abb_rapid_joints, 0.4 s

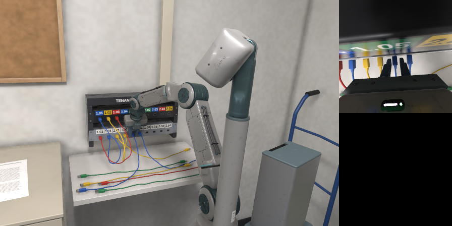R joints 16 31 20 83 -24 45 29, 709 -54 132, 41 -12 -90, -28 -96 0, 23. Torso joints 374. Base. Camera -417 627 660, 74 -61 -30, -62 -78 5
MoveAbsJ [16.4,30.9,20.1,83.3,-23.9,44.7,29.0], vmax, fine, tool0;
g_MoveTo 22.8;
Set_torso [373.5];
Set_base [0.0,0.0,0.0];

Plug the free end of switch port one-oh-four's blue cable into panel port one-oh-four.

MoveAbsJ [16.4,29.7,20.1,83.8,-23.6,45.3,29.4], vmax, fine, tool0;
g_MoveTo 21.7;
Set_base [-0.1,0.0,0.0];
